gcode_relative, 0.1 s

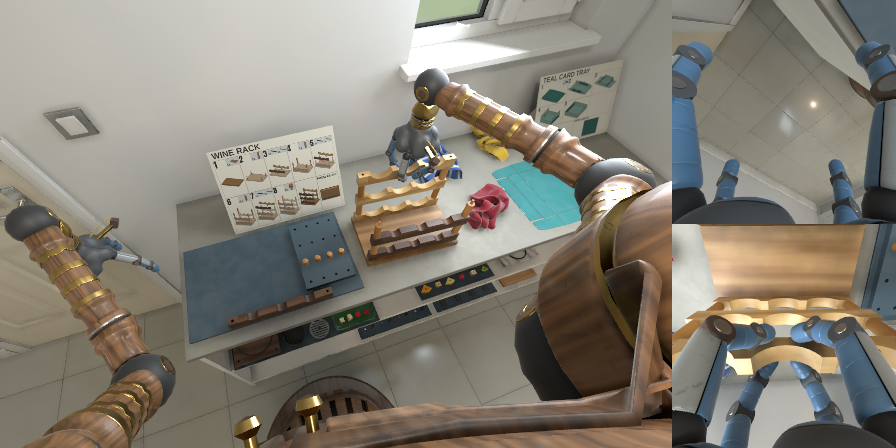R 674 -437 239, 0 1 -100, 74 67 1, 35, tips 0 -28 178, 26 -2 178, -2 27 177, -27 3 178. L 638 479 125, 0 0 -100, 0 -100 0, 195, tips 0 110 179, 110 0 179, 0 -110 179, -110 0 179. Base. Head -18 56. Camera 105 -23 942, 53 -17 -83, -30 -95 0

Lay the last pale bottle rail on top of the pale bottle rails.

T1 G91 G1 X0.0 Y0.0 Z0.0 A0.0 B0.0 C0.0 S48.6
T1 M100 (thumb) 0.0 -1.5 0.0
T1 M100 (index) 1.7 1.2 1.0
T1 M100 (middle) 1.2 0.6 1.0
T1 M100 (ring) -1.7 -0.2 0.0
